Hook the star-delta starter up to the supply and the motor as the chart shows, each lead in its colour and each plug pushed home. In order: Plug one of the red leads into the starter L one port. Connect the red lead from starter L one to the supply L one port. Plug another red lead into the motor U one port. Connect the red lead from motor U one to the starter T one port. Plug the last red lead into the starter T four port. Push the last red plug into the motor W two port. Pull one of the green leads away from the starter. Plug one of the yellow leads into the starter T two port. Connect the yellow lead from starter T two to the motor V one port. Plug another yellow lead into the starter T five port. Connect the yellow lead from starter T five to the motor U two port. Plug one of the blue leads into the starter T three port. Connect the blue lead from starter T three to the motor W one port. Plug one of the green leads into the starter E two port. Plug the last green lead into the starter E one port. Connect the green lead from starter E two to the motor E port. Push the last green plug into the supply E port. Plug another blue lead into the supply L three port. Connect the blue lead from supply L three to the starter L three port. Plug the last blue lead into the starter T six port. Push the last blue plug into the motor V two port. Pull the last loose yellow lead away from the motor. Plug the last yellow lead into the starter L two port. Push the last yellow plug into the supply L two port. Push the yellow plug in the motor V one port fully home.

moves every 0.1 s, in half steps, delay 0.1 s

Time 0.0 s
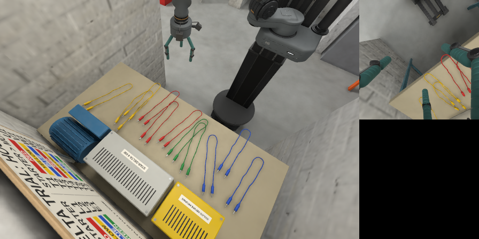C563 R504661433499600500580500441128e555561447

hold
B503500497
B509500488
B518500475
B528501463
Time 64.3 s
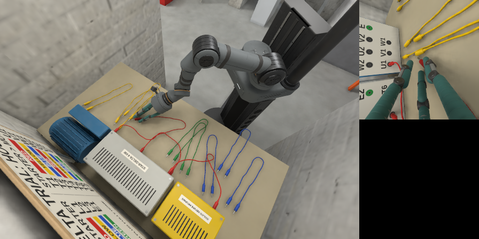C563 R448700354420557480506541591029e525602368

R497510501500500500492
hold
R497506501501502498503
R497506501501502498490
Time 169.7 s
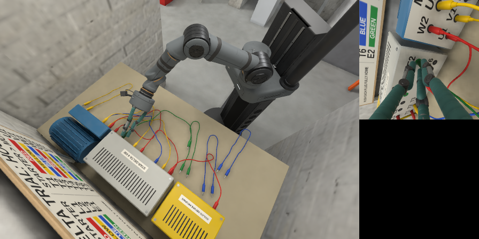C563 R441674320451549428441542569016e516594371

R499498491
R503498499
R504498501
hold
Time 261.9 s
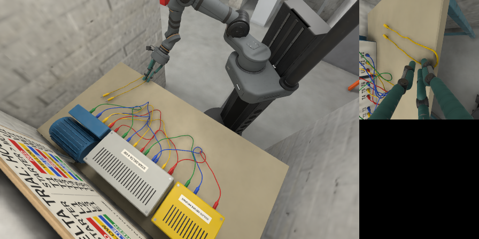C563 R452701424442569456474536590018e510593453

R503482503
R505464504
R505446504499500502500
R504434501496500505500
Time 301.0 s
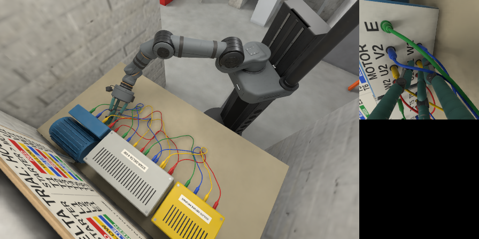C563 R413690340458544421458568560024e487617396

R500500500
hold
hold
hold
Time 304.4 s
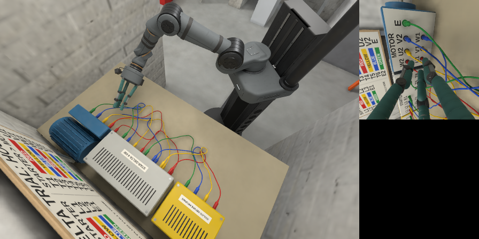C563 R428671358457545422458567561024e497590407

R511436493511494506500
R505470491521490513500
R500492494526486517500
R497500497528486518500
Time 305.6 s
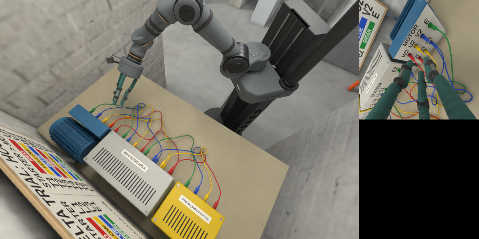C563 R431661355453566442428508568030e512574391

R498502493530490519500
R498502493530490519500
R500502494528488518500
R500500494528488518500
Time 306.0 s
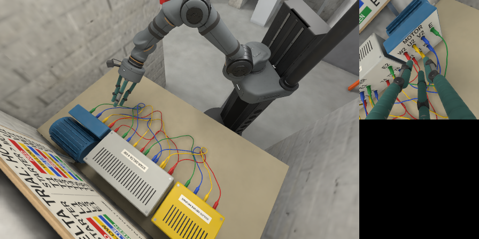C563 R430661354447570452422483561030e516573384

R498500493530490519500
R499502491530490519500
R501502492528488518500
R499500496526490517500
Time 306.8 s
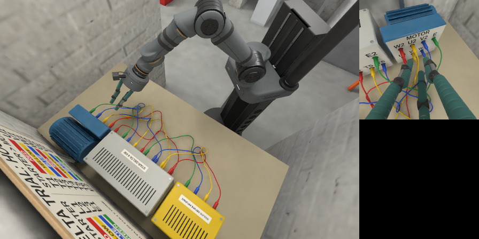C563 R430661351435570469424446536030e525574373

hold
hold
hold
hold
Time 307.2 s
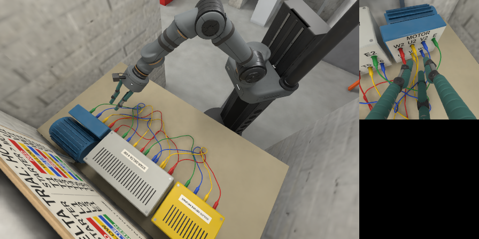C563 R430661351435570470424445535030e525574373

hold
hold
hold
hold
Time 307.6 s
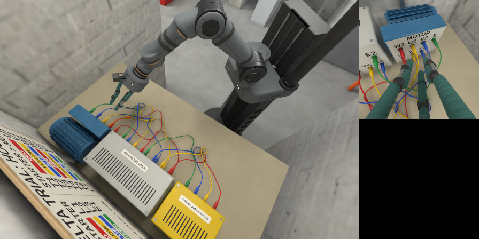C563 R430661351435570470424445535030e525574373

hold
hold
hold
hold
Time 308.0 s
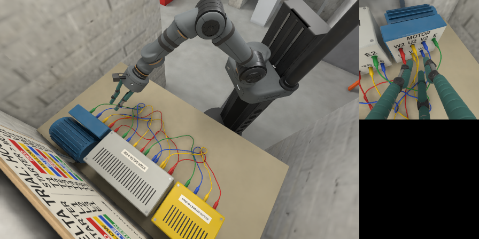C563 R430661351435570470424445535030e525574373

done
